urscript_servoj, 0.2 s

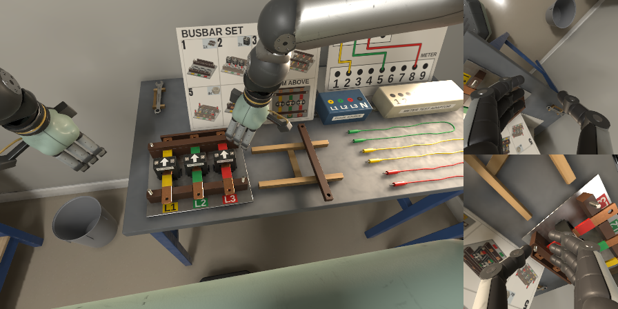R joints 112 32 -113 116 -64 5 32, 504 -103 113, 14 11 -98, -77 63 -4, 28, tips 0 -24 145, 23 21 147, 0 22 147, -23 22 147. L joints 122 59 -111 133 -80 -3 21, 477 279 174, 33 4 -94, 72 63 28, 54, tips 0 37 145, 23 -35 147, 0 -35 147, -23 -35 147. Torso joints 727. Base. Head -9 56. Camera 125 -10 592, 55 -9 -83, -16 -99 0
servoj([1.9557, 0.5597, -1.9744, 2.0160, -1.1231, 0.0793, 0.5539]) # right
rq_move(199) # right
set_thumb([0.000, -0.024, 0.145]) # right
set_index([0.023, 0.021, 0.147]) # right
set_middle([0.000, 0.022, 0.147]) # right
set_ring([-0.023, 0.022, 0.147]) # right
servoj([2.1241, 1.0333, -1.9402, 2.3149, -1.3996, -0.0558, 0.3733]) # left
rq_move(146) # left
set_thumb([0.000, 0.037, 0.145]) # left
set_index([0.023, -0.035, 0.147]) # left
set_middle([0.000, -0.035, 0.147]) # left
set_ring([-0.023, -0.035, 0.147]) # left
set_torso([0.727])
set_base([0.000, 0.000, 0.0000])
set_head([-0.1559, 0.9759])

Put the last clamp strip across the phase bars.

servoj([1.9464, 0.6894, -1.9911, 2.0968, -1.1647, 0.0279, 0.7198]) # right
set_thumb([0.000, -0.024, 0.144]) # right
servoj([2.1243, 1.0328, -1.9403, 2.3159, -1.4001, -0.0564, 0.3748]) # left
rq_move(145) # left
set_index([0.023, -0.035, 0.146]) # left
set_middle([0.000, -0.035, 0.146]) # left
set_ring([-0.023, -0.035, 0.146]) # left
set_base([0.000, 0.000, -0.0002])
set_head([-0.1540, 0.9757])
